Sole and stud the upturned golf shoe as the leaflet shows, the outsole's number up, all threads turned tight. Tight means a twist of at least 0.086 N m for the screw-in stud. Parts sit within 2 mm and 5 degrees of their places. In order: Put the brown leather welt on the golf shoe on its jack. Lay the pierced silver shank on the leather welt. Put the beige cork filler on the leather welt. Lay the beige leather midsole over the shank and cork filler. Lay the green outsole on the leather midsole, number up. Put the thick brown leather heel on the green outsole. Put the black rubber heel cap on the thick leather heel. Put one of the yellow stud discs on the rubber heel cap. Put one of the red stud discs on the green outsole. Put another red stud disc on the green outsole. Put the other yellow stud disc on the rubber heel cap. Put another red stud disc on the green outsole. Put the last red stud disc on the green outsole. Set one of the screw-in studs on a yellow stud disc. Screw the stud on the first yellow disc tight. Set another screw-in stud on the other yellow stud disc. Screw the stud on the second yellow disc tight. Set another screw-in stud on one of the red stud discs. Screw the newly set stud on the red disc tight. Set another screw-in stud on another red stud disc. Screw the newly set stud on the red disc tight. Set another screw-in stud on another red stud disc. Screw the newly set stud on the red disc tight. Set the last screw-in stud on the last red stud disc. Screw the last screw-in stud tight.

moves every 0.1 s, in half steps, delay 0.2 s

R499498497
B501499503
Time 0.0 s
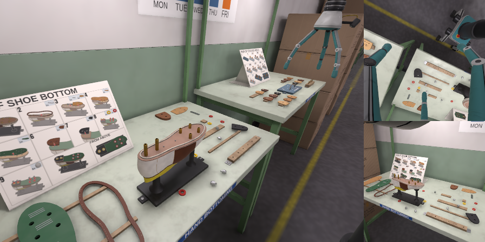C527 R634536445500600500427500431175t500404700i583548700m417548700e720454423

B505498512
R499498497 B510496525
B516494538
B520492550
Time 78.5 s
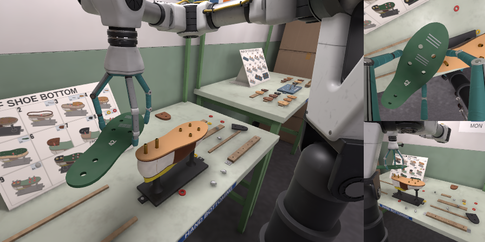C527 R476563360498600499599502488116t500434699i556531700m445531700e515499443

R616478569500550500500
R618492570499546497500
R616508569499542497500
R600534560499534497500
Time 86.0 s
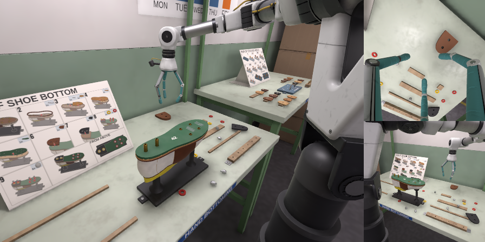C527 R486590480500600499555501583082t500453700i541524699m459524700e570492468

R480590573502460501500
R487584546
R494568525504488501500
R499542508
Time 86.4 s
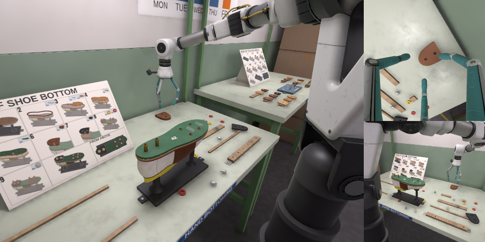C527 R481603495500600499533501595082t500453700i541524699m459524700e560498465

hold
hold
hold
hold
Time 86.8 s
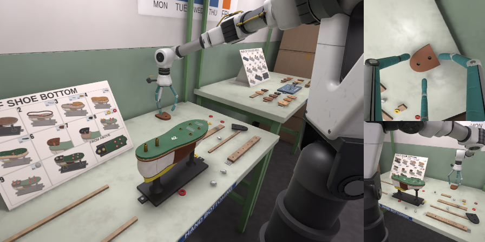C527 R480612498500600500528500596082t500453700i541524699m459524700e556503463

hold
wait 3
R501508496
R501520496
R501530496
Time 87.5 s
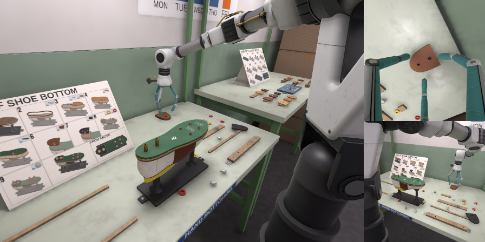C527 R480613498500600500528500596082t500453700i541524699m459524700e556503463

R501532496
R501530496
R501524496
R501516496
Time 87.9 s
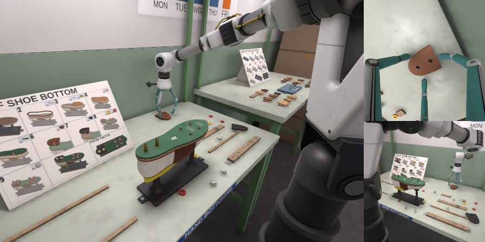C527 R480618498500600500528500596082t500453700i541524699m459524700e554505462

hold
hold
Rt500503500i497499500m502499500
Rt500508500i493496500m507496500
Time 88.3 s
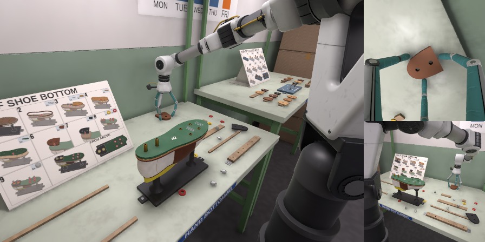C527 R480621498500600500528500596082t500453700i541524699m459524700e553508461

Rt500512500i490494500m510494500
Rt500512500i490494500m511494500
Rt500502499i497498499m503498499
Rt500507498i490494498m510494497
Rt500512497i483490496m517489496
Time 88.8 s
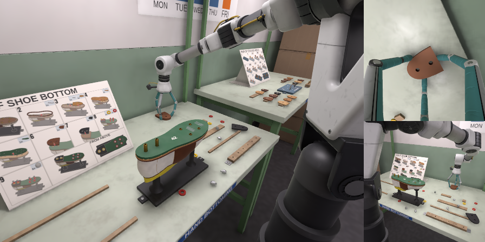C527 R480621498500600500528500596070t500460700i536521700m464522700e553508461

Rt500515497i481489496m519489496
hold
R501488496
R501480496t500513498m518488496
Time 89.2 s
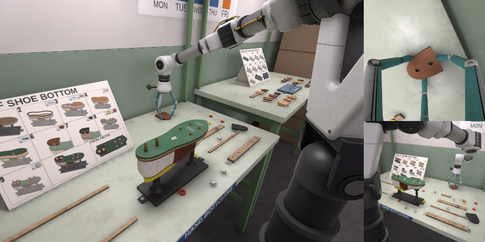C527 R480621498500600500528500596068t500460699i535521699m465521699e553508461

R501468498
R503462499
R503468497
hold
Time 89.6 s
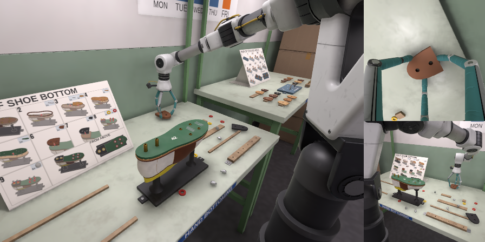C527 R480617498500600500528500596068t500460699i535521699m465521699e554506462

hold
hold
hold
R502474486
R503452472500504500500
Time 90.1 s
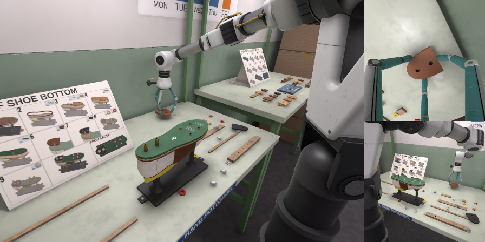C527 R480615498500600500528500596068t500460699i535521699m465521699e555505463

R504428442500512500500
R504420415500522500500
R506420392500530500500
R506424380498534499500
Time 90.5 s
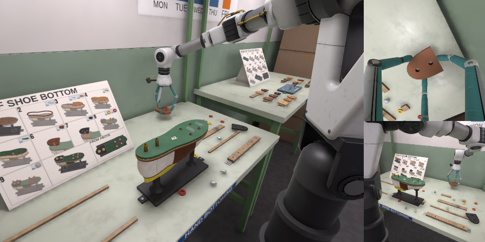C527 R480608493500600501531500595068t500460699i535521699m465521699e561499465

R505430373498538499500i482490496m518487496
R507436370498542499500
R505440367498546499500
R506442365499548497500
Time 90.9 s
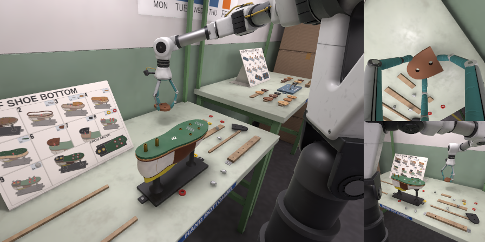C527 R481597476499600501547500588068t500460699i535521699m464521699e566494467

R507444363499550497500
R507446363499552497500
R507450363498552499500e478496497
R507452363498552499500e472496497
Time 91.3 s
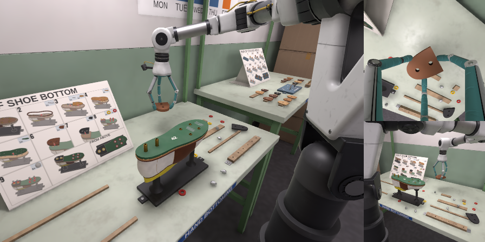C527 R482586450500600501572500569068t500460699i535521699m464521699e567492467

R507452363498552499500
R505452363499552497500
R505454361499552497500
R505456361501552498500
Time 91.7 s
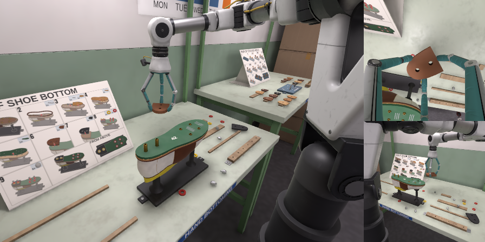C527 R483579430500600500588500548068t500460699i535521699m464521699e562492467

R507458361500550500500
R507458361500548500500
R508460360500546500500
R506464359499544497500
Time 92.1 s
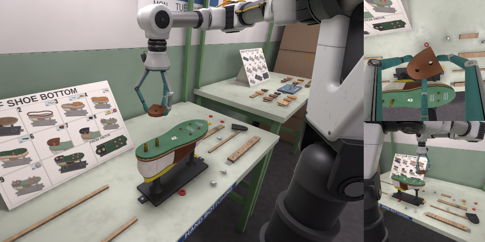C527 R483572407500600500598499519068t500460699i535521699m464521699e550494464

R507470357499542497500
R506478359499538497500
R507490363500530500500e400514432
R507504374500522500500
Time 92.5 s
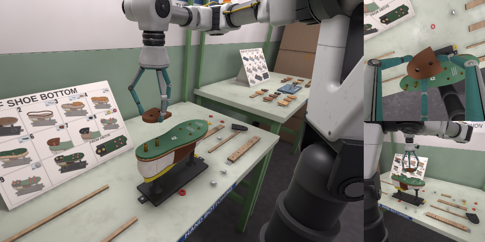C527 R484566383501600500600499493068t500460699i535521699m464521699e533497456

R506522405500514500500
R505536441
R503532472
hold
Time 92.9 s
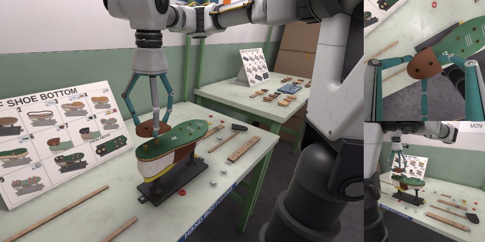C527 R485567361501600500597499477068t500460699i535521699m464521699e515501442

hold
Ri483489496m518489496
hold
hold
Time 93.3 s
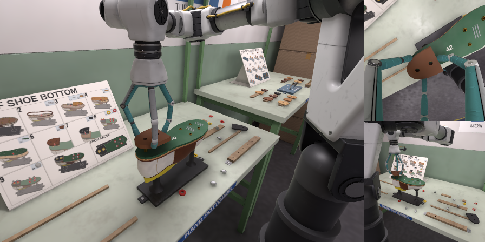C527 R485571359501600500597499477068t500460699i535521699m464521699e515503441

hold
R503498499
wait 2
R501504498
R501510498
R501512498
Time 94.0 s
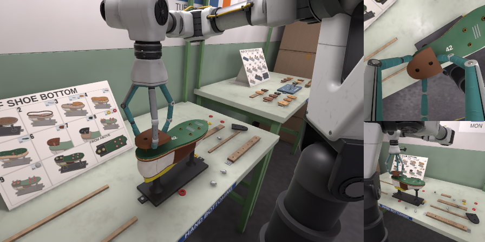C527 R485571359501600500597499477068t500460699i535521699m464521699e515503442

R501512498
hold
hold
hold
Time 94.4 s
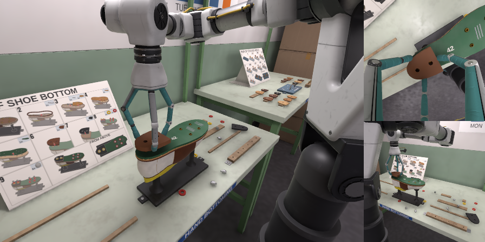C527 R485573359502600500597498477068t500460699i535521699m464521699e515504442

hold
R503506497
R503516497
R503524497
R501524498t500510499i487492498m514491498
R501516498t500503500i496497500m505497500
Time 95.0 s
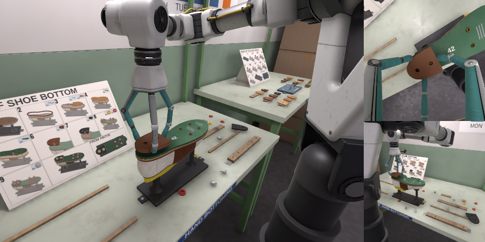C527 R485575359501600500597499477068t500460699i535521699m464521699e516505441

Rt500499500i501500500m499500500
Rt500499500i501501500m499501500
Rt500498500i501501500m498501500
Rt500498500i502501500m498501500
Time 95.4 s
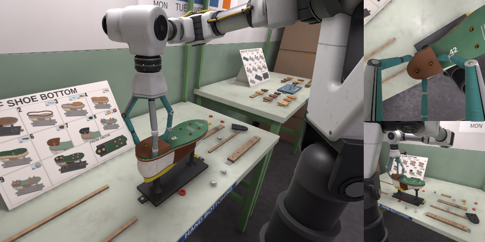C527 R485578359501600500597499477072t500458699i536521699m463522700e516506441

Rt500494500i505503500m495502500
Rt500494500i507504500
Ri508504501
Ri508504501
Ri507503501
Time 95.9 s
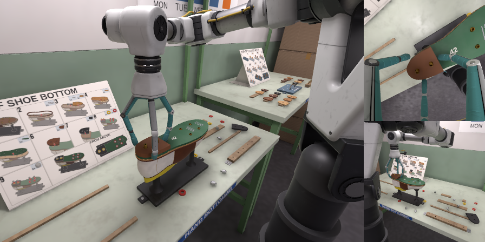C527 R485578359502600500597498477081t500452699i539523699m458524700e516506441

Ri507503501
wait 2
R503484499
R503466499t500501500i501500500m501500500
R503446499t500505500i493496499m506497499
R503436497t500510499i485492498m512493498
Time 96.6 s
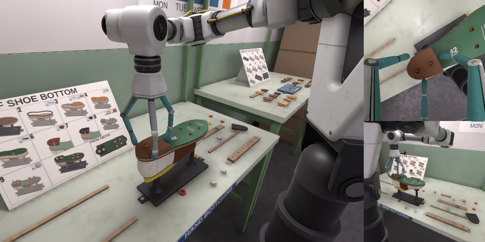C527 R485577359502600500597498477087t500452699i546526700m458524700e516505441

R503440497t500499500i499500500m499500500
R501448496i502502501m496502501
R501466496i506503501m493504501
R501482496
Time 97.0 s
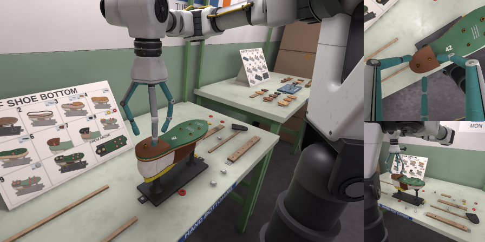C527 R485567359501600500597499477074t500456699i538522699m463521699e515501442

hold
hold
B499499499
B494495490
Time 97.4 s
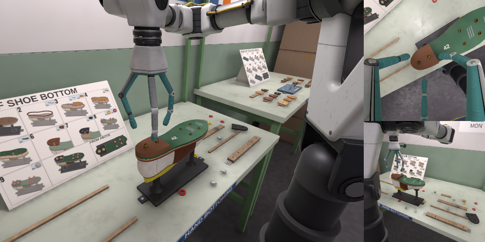C527 R485564359501600500597499477082t500452699i541524700m459524699e514500442

B484488475
B472481458
B463475444
B457471434
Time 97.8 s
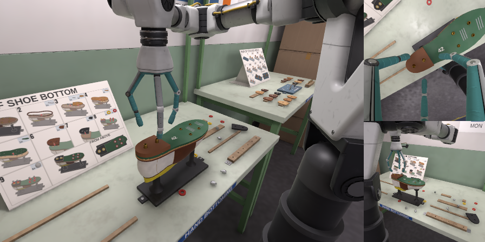C527 R494564367502600500596498471082t500452699i541524700m459524699e529500449

B454471431
B456473435
B462477443
B472482457
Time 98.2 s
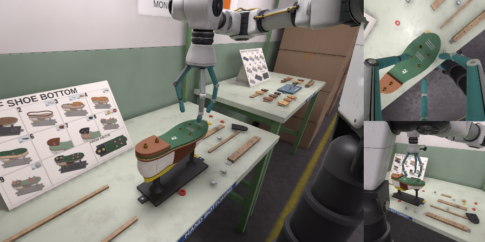C527 R521564390501600499589498455082t500452699i541524700m459524699e563500462

B483490474
hold
hold
hold
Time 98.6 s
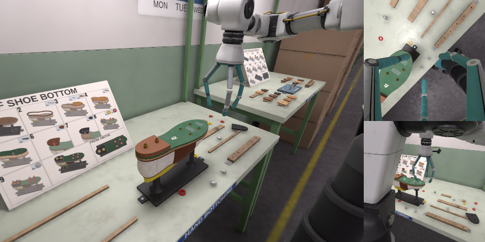C527 R540564400501600499584499446082t500452699i541524700m459524699e593501467

hold
hold
hold
hold
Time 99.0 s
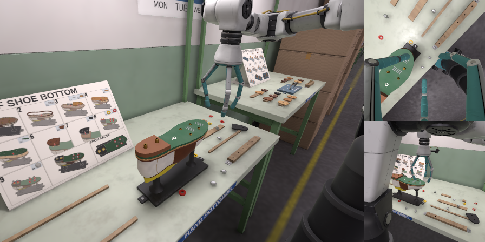C527 R538564399501600500584499446082t500452699i541524700m459524699e593501467

hold
hold
hold
R512508514500494500500
